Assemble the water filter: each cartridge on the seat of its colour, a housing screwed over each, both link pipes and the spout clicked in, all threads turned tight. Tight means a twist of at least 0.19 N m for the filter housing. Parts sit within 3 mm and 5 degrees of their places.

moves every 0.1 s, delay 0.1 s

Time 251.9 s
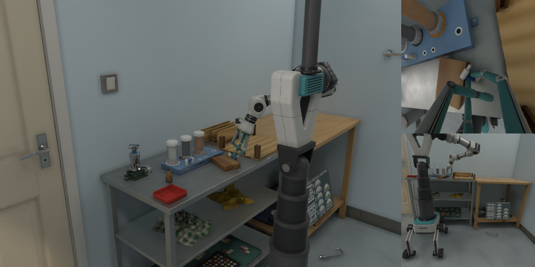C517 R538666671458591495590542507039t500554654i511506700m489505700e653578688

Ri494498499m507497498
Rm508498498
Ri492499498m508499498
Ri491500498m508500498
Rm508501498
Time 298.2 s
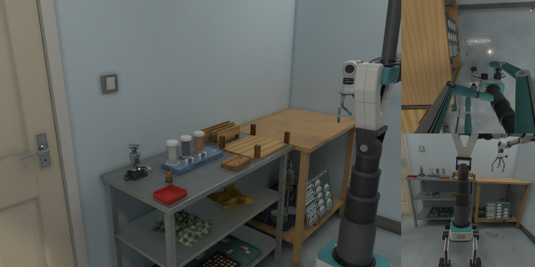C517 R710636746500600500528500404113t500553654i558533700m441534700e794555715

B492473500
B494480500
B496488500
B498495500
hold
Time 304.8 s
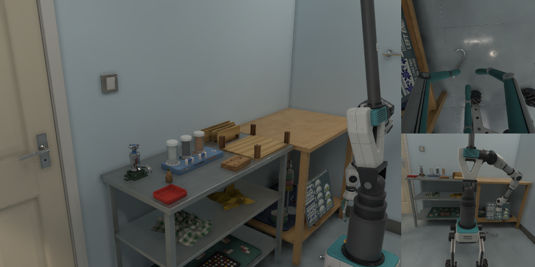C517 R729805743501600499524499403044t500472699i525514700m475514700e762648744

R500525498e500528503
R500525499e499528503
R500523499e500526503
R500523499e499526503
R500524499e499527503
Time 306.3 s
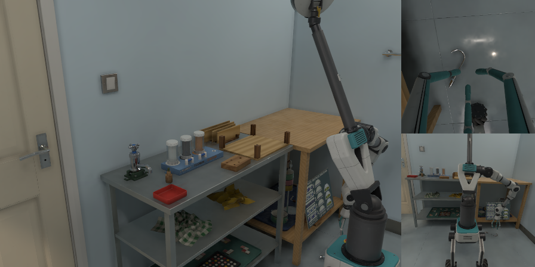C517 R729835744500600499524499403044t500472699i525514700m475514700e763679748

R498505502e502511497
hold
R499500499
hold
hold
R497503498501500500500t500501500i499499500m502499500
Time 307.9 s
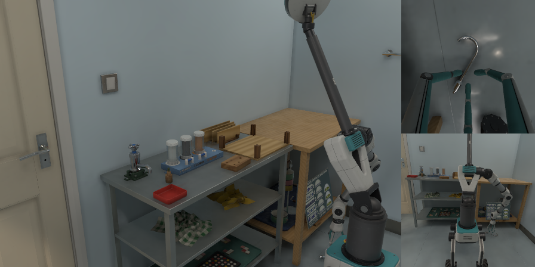C517 R714862745500600500524500403035t500476700i521512699m479512699e749707739

hold
hold
hold
hold
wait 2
R502503498
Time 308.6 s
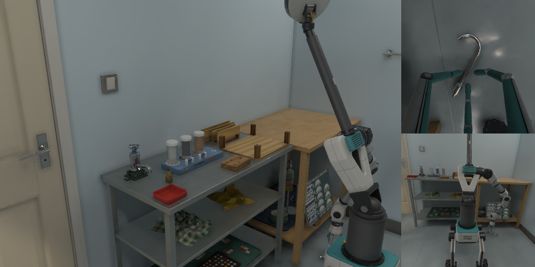C517 R713865745500600500524500403036t500476700i521512699m479512700e747709738

R503508498
R504513498
R503516499e486515493
R502516499
R502514499
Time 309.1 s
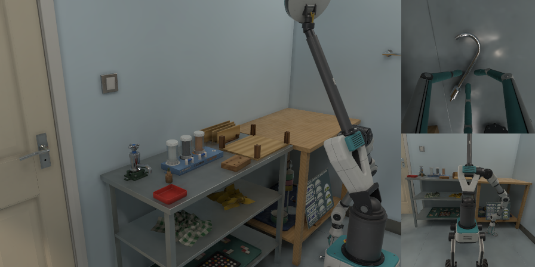C517 R714870745500600500524500403036t500476700i521512699m479512700e744713736

R501510499
R500506499
R500504499
R500502499
hold
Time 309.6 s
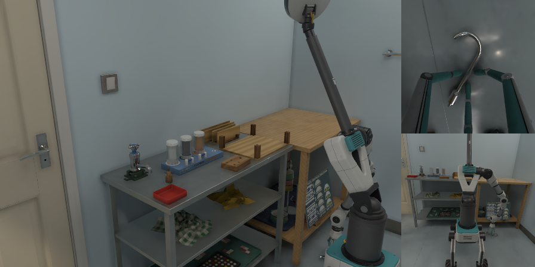C517 R715874745500600500524500403035t500476699i521512699m479513699e742716734

hold
Rt500499500
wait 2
R500499499t500505501i496497501m504497501
R500497499t500511500i491495500m509494500
Ri490494500m510494500
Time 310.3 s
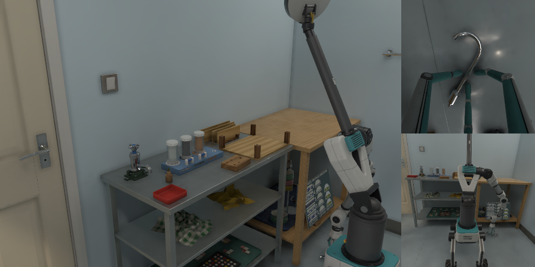C517 R714873745500600500524500403030t500481700i518511700m480512700e742715734

Rt500504498i495497498m507495498
Rt500511496i487492495m514492495
Rt500518494i479488491m521488491
Rt500519494i479487491m521487491
hold
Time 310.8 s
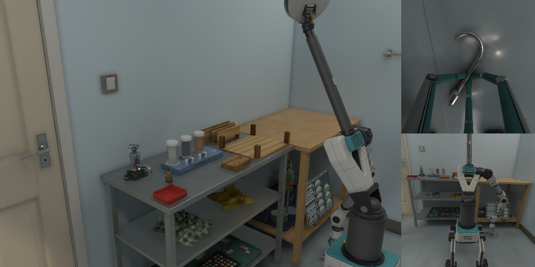C517 R715873745500600500524500403004t500489698i504506696m495506697e742715734

Rt500517494i484488492m516488492
Ri485488493
Rm515489493
Rt500516494i486489493m514489493
Rt500515495i487489494
Rt500514495i488490494m513490494
Rm512490494
Ri489490494
R499496498t500513496i489490495m511490495
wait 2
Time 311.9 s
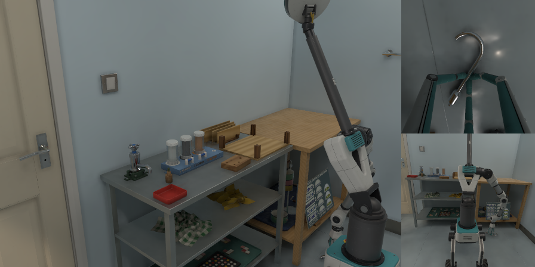C517 R715873745500600500524500403004t500489698i504506697m495506697e742715735

Ri490491495m511491495
Rt500512496i491492496m509492496
Rt500511496i493493496m508493496
Rt500510497i494493497m507493497
R499496499t500509497m506494497
R500492499
R500485499i495494497
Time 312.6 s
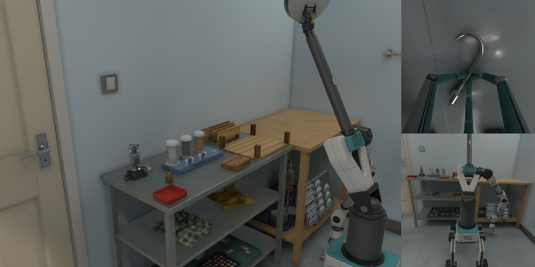C517 R714872744500600500524500403005t500489698i505506697m495506697e742715735

R502476499
R505465497
R511455496
R516449494
R520446493
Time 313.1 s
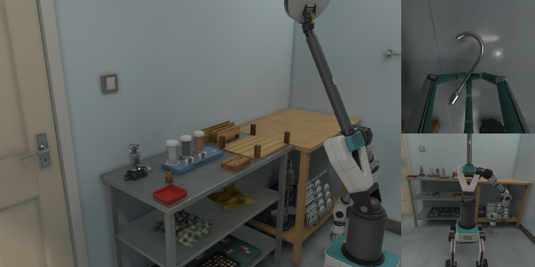C517 R717859744500600501524501403005t500489698i505506697m495506697e752703741

R523446492
R523446492t500510497i494493497m507493497
R520451493
R513460495
R507472497
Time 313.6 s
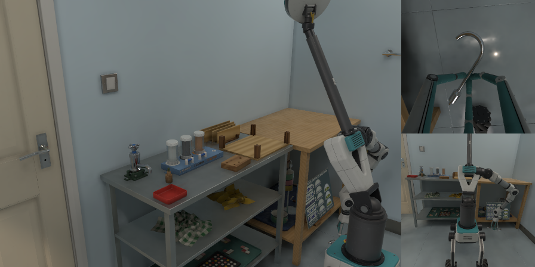C517 R726839741500600501524501403005t500488699i505506697m495506697e764684746

R503484498t500509497i495494498m505494497
Ri496495498
Rt500508497m504495497
Rm504495498
hold
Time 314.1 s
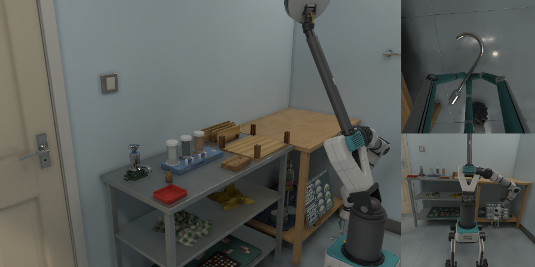C517 R727835741500600500524500403005t500488699i505506697m495506697e765681747

Rt500510497i494493497m507493497
Rt500511496i493493496m508493496
hold
Rt500510497i494493497m507493497
hold
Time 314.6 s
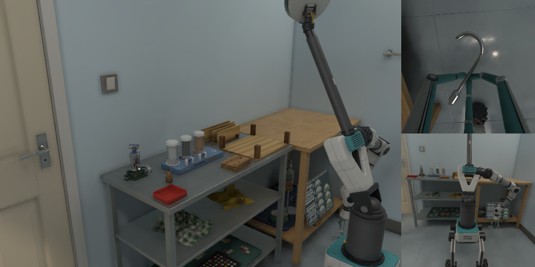C517 R727835741500600500524500403005t500489698i505506697m495506697e765681747

Rt500511496i492493496m508492496
Rt500511496i493493497m508493496
Rm507493496
Rt500510497i494494497m506494497
R500499499
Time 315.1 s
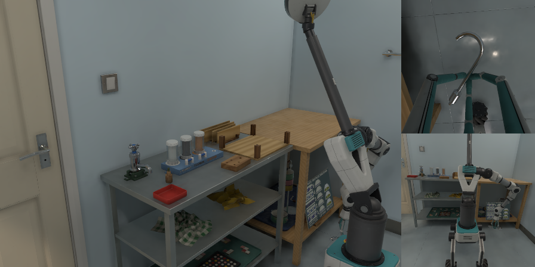C517 R727835741500600500524500403005t500489699i505506697m495506697e765681747

hold
hold
Rt500509497i495494498
Rm505494498
Ri496495498
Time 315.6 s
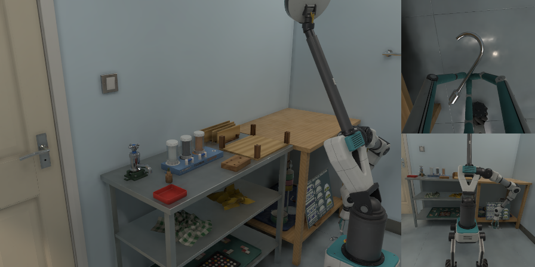C517 R727835741500600500524500403005t500488699i505506697m495506697e765681747

Rt500508497m504495498
R499497500
R499493500i497495499m504495498e500497498
R498488501501500501500e503493495
R498483501i496495498e505489492
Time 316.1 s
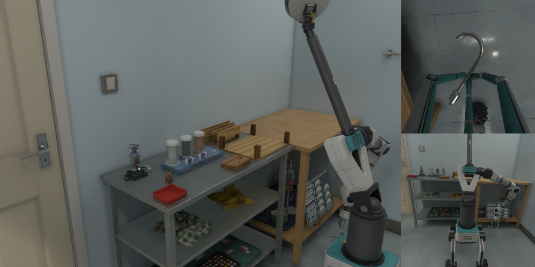C517 R726834742500600500524500403006t500488699i505506697m495506698e765680746

R499480500e506487490
R499475501e507483489
R499471500e508479489
R499466500e509476489
R499466499501501500500e509475490
